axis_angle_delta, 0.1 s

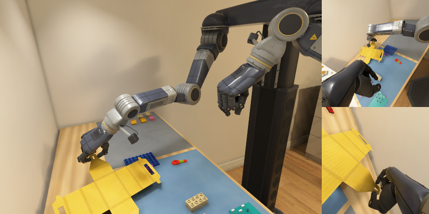R 713 -194 868, 5 -45 -89, 100 9 1, 13, tips 17 27 107, 17 66 108, 6 45 64, -10 42 58, -22 42 52. L 385 133 1064, -21 -6 -98, -81 57 14, 3, tips 15 -34 125, 16 -60 125, 6 -44 74, -10 -40 66, -22 -39 59. Base. Camera 830 442 1263, -52 -79 -33, -83 56 -5

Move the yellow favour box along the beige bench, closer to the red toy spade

right position: -0.1 0.0 0.3; rotation: -0.89 0.46 0.00 0.6; gripper: 0.0; thumb: 0.0 0.2 -0.1; index: 0.0 -0.4 -0.2; middle: 0.0 0.0 0.0; ring: 0.0 0.0 0.0; little: 0.1 -0.1 0.1
left position: 0.0 0.0 0.0; gripper: 0.3; thumb: 0.0 0.0 0.0; index: -0.1 0.0 0.0; middle: 0.0 0.0 0.0; ring: 0.0 0.0 -0.1; little: 0.0 0.0 0.0
base: 0.0 0.0 0.0
